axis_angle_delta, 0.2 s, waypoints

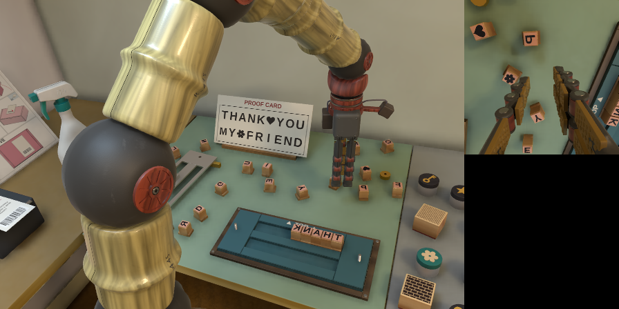R 491 -313 86, -1 1 -100, -100 5 1, 33. Base. Camera -248 -199 675, 81 14 -57, 10 -99 -11

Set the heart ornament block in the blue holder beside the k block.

position: 8.1 -7.0 -1.2; rotation: -0.03 -0.03 1.00 11.9
base: 0.0 0.0 0.0
